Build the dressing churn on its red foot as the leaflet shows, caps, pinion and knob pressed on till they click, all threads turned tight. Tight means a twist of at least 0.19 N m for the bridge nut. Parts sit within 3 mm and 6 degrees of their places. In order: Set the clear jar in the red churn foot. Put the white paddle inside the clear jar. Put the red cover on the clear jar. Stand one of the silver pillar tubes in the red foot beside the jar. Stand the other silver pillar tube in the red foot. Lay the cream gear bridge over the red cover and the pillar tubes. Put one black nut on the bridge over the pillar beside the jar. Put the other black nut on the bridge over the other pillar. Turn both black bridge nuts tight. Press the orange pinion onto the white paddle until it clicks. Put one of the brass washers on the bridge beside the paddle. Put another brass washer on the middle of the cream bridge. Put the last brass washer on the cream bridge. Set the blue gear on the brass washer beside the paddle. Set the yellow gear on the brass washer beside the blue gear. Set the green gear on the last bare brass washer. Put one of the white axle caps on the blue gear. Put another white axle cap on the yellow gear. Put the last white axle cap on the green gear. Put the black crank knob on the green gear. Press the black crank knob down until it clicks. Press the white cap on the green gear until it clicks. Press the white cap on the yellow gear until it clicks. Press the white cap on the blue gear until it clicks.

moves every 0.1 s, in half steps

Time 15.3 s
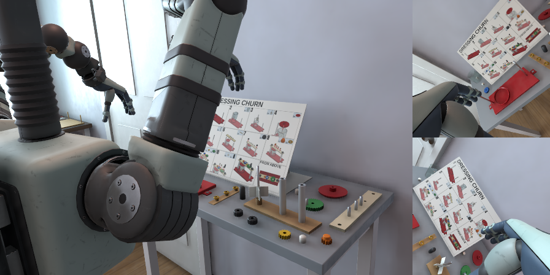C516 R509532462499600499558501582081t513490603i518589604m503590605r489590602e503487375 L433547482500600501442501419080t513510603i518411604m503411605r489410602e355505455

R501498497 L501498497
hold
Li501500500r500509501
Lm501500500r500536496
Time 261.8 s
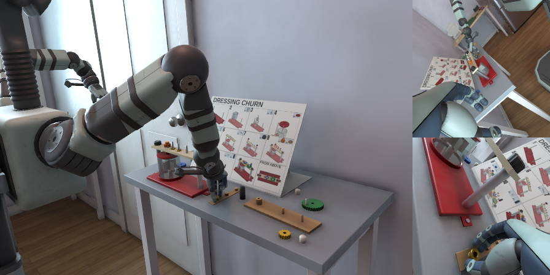C516 R498615479501600505527495596019t513523604i520555605m505555605r492534556e487513408 L386562585500600502420499560035t513485604i520437605m505437605r492466556e326503544

Ri500496500m500496500
Rt500503500i500495500m500496500
Rm500495500
Rt500498500i500495500m500501500
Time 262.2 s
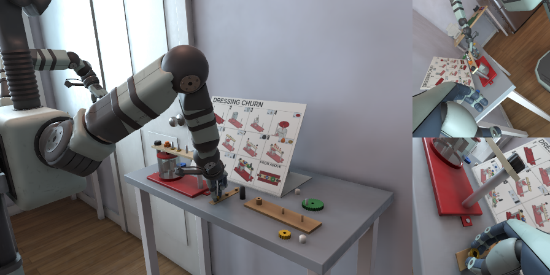C516 R498615479501600505527495596012t513526604i520550605m505551606r492534556e487513408 L386562585500600502420499560035t513485604i520437605m505437605r492466556e326503544

Rt500501500i500499500m500499500
Rt500507498i499498499m500497498r500500499
Rt501511497m500495498r500500497
Rt501508498m500497499
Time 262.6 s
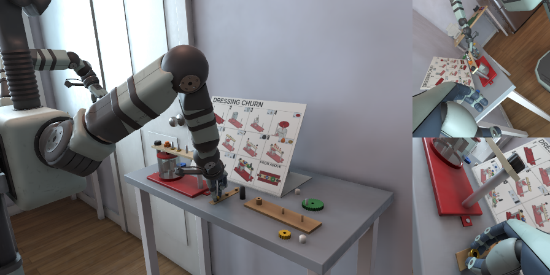C516 R498615479501600505527495596011t513526604i520549605m505551605r492534555e487513408 L386562585500600502420499560035t513485604i520437605m505437605r492466556e326503544

Rt501508498i500497499m500496499
Rt500507498r500500498
Rr500500498
Rr500500498
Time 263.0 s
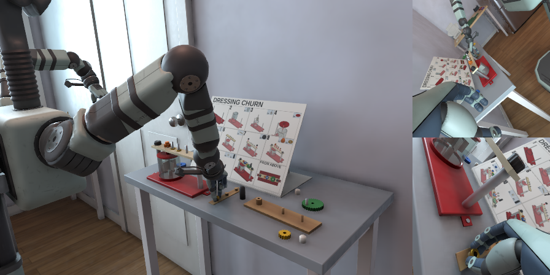C516 R498615479501600505527495596011t513527604i520549605m506551606r492534552e487513408 L386562585500600502420499560035t513485604i520437605m505437605r492466556e326503544

R499496498
R499480498i499497499r500500498
R497460502
R491438508
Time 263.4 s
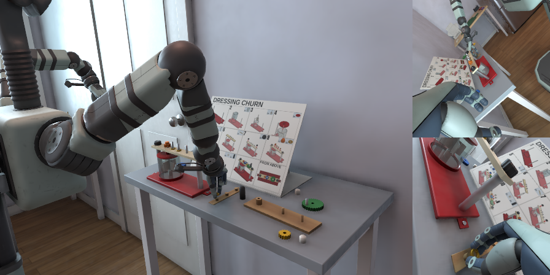C516 R498611479501600505527495596011t513527604i520549605m506551606r492534550e485510407 L386562585500600502420499560035t513485604i520437605m505437605r492466556e326503544

R486418514m499495498r500501498
R479396523
R472386533498498501500
R463390549
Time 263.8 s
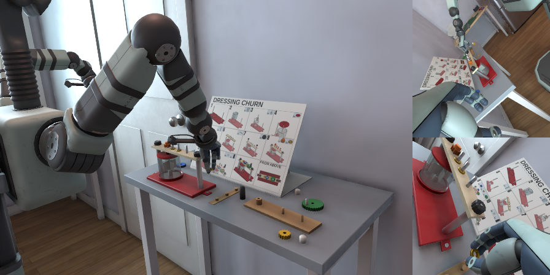C516 R494590485501600505527495596011t513527604i520549605m505551605r492535548e474497406 L386562585500600502420499560035t513485604i520437605m505437605r492466556e326503544

R453402563m500496498r500501499
R443426576
R437448585e462472566
R445480573t500508498r500501500e478486565
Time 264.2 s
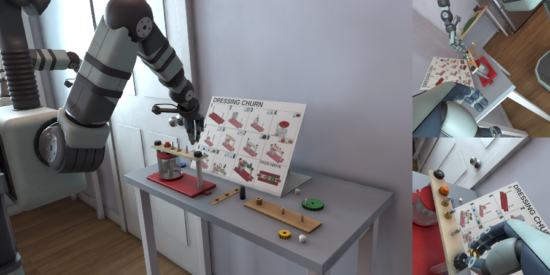C516 R482574501501600504527496596011t513527604i520549605m505551605r492536547e462487416 L386562585500600502420499560035t513485604i520437605m505437605r492466556e326503544

R459504551i499496499
R479522526m500495498
R494528506502500499500
R499520498
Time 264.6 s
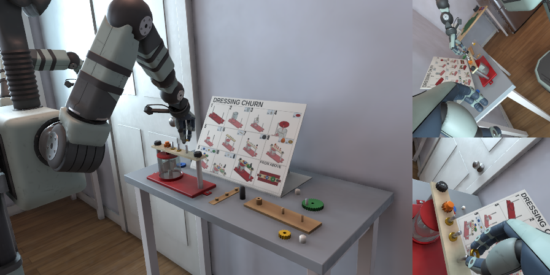C516 R476577508501600504527496596010t513527604i520549605m505551605r492536547e461487425 L386562585500600502420499560035t513485604i520437605m505437605r492466556e326503544

hold
hold
hold
hold
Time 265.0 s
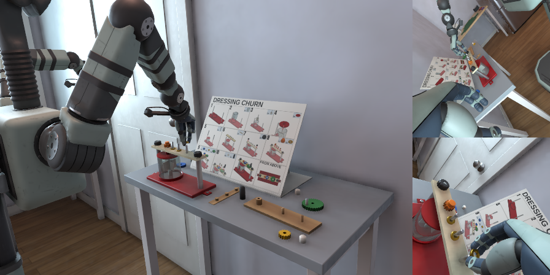C516 R476578509501600504527496596010t513527604i520549605m505551605r492536547e461487426 L385562585500600502420499560035t513485604i520437605m505437605r492466556e326503544

hold
R501500494
R501500494
hold
hold
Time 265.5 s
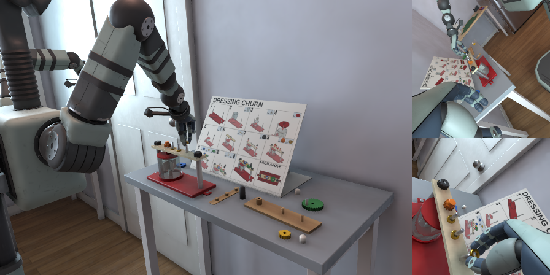C516 R476578508501600504527496596010t513527604i520549605m505551605r492536547e462488426 L386562585500600502420499560035t513485604i520437605m505437605r492466556e326503544

R501500497
R501504497
R499508498
R499508498
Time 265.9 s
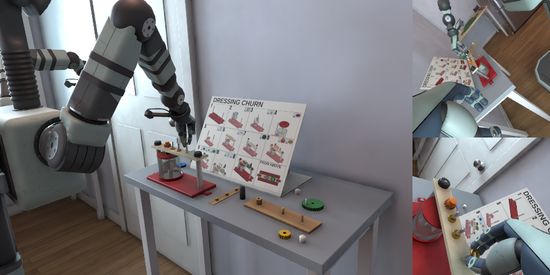C516 R476579508501600504527496596010t513527604i520549605m505551605r492536547e462488426 L386562585500600502420499560035t513485604i520437605m505437605r492466556e326503544

R499506498
R501504497
R501502497
R501502497
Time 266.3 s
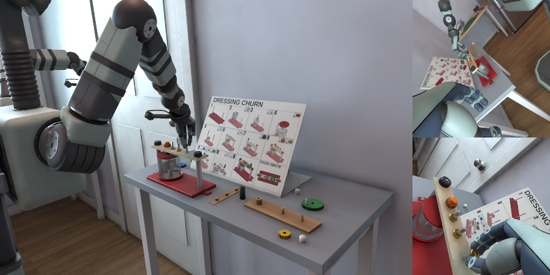C516 R476581508501600504527496596010t513527604i520549605m505551605r492536547e462488427 L386562585500600502420499560035t513485604i520437605m505437605r492466556e326503544

R501502497
R499502496
R499502496
R501506497
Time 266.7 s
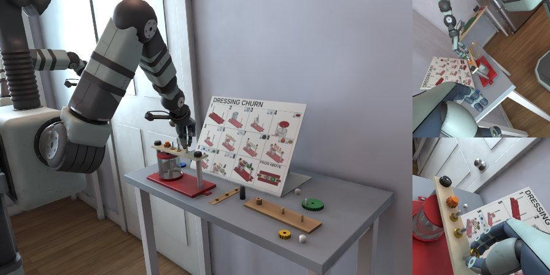C516 R476581508501600504527496596010t513527604i520549605m505551605r492536547e463488427 L386562585500600502420499560035t513485604i520437605m505437605r492466556e326503544

R501510497
R501510497t499509497
R501510497
R501510497
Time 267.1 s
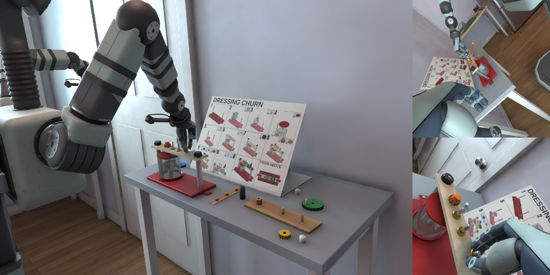C516 R476584508501600504527496596010t512527604i520549605m505551605r492536547e464489429 L386562585500600502420499560035t513485604i520437605m505437605r492466556e326503544

R501510497
R501508497
R501506497
R501506497
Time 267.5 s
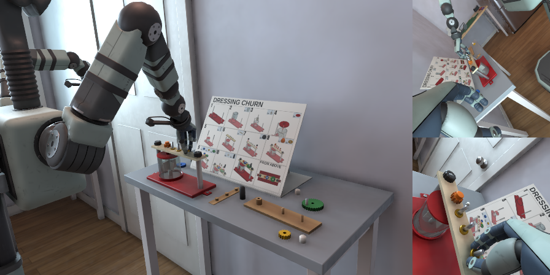C516 R476586508501600504527496596010t512527604i520549605m505551605r492536547e465490430 L386562585500600502420499560035t513485604i520437605m505437605r492466556e326503544

R501504497i499496498
R501500497t501510497
hold
hold
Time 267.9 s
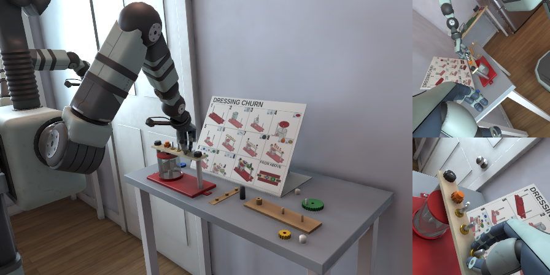C516 R476586508501600504527496596010t512527604i520549605m505551605r492536547e465490430 L386562585500600502420499560035t513485604i520437605m505437605r492466556e326503544

hold
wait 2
L504500495m500499500
R501498497t500505499i500498500m500497499 L522510490500504500500t500504500i500496500m500496500
Rt500499500i500501500m500500501 L546522482500510500500t500507500i500493500m500493500
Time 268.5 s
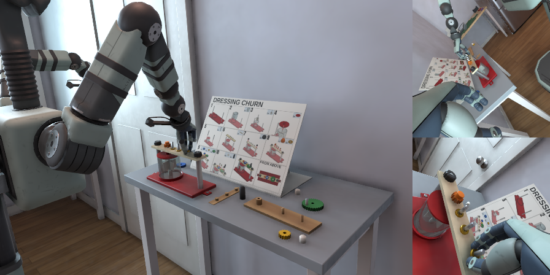C516 R476586508502600504527496596011t512527604i520549605m505551605r492536547e465490430 L389564584500600501422499562039t513486604i520435606m505435605r492466556e327503545

R501498497m500501500 L572536474500514500500
Rt500499500 L590544469500516500500
R501496497i500501500m500501499 L601550464500518500500
R501492497t500499500i500502500m500502500 L603552463502518499500
